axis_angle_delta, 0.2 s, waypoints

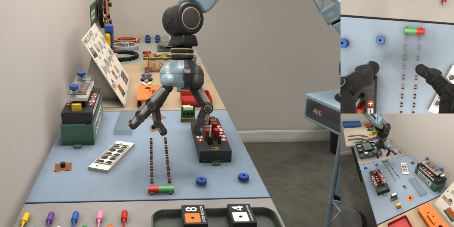R 617 -71 137, 11 24 -97, 94 -34 3, 67, tips 0 -46 176, 30 122 159, 0 45 178, -30 124 157. Camera 1043 862 558, -37 -86 -35, -92 39 0

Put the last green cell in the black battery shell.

position: 8.0 6.7 -7.2; rotation: -0.94 0.35 -0.04 13.8; gripper: 7.5; thumb: 0.0 -0.5 0.0; index: 0.0 0.3 -0.3; middle: 0.0 0.3 0.0
